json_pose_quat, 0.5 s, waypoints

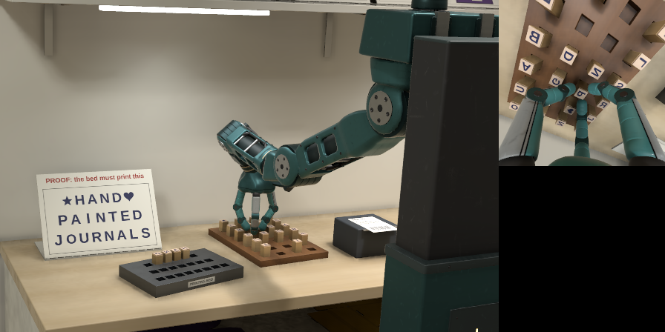R 641 10 47, 0 0 -100, -8 100 0, 24, tips 0 -21 152, 17 10 152, -18 10 153. Base. Camera -1148 892 649, 88 -42 -22, -42 -90 5
{"arm": {"position": [0.641, 0.010, 0.047], "rotation": [0.000, 0.039, -0.999, 0.000], "gripper": 0.024, "thumb": [0.000, -0.021, 0.152], "index": [0.017, 0.010, 0.152], "middle": [-0.018, 0.010, 0.153]}, "base": [0.000, 0.000, 0.000]}

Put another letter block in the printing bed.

{"arm": {"position": [0.641, 0.010, 0.044], "rotation": [-0.003, 0.034, -0.999, 0.000], "gripper": 0.017, "thumb": [0.000, -0.016, 0.152], "index": [0.013, 0.008, 0.152], "middle": [-0.014, 0.007, 0.153]}}
